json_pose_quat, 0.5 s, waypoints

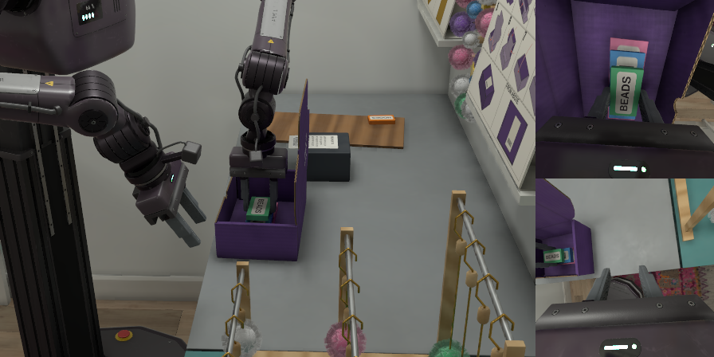R 443 -202 161, 32 37 -87, 33 -91 -26, 45. L 408 93 49, 0 0 -100, -94 -34 0, 44. Base. Camera 1031 -1080 767, -41 80 -44, 89 45 -2
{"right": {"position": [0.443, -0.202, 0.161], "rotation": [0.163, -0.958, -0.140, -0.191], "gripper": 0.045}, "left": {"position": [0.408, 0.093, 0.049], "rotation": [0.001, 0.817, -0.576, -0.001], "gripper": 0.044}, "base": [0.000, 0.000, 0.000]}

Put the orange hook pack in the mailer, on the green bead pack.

{"right": {"position": [0.442, -0.204, 0.161], "rotation": [0.160, -0.959, -0.134, -0.193]}, "left": {"position": [0.408, 0.094, 0.050], "rotation": [0.002, 0.812, -0.583, 0.000], "gripper": 0.061}, "base": [0.000, 0.000, -0.001]}
